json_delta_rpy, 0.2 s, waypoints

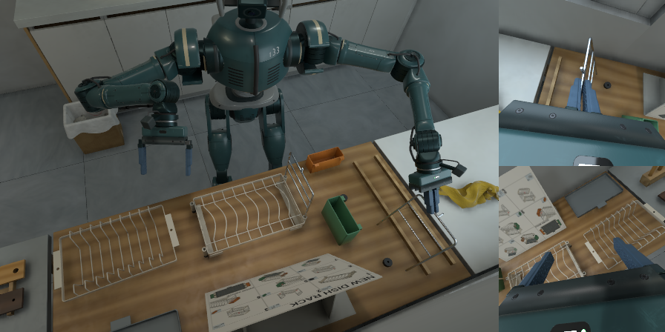R 462 -302 305, 70 -12 -70, -18 -98 0, 110. L 634 463 188, 69 12 -72, 18 -98 0, 6. Base. Camera 953 -170 1000, -56 11 -82, 16 99 3

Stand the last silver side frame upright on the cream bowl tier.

{"right": {"position": {"x": -0.1, "y": 0.2, "z": 0.2}}, "left": {"position": {"x": 1.8, "y": -9.3, "z": 4.0}, "rotation": {"roll": -0.1, "pitch": -0.1, "yaw": -0.1}, "grip": 0.06}, "base": {"forward": -0.1, "left": 0.0, "turn_left": 0.0}}
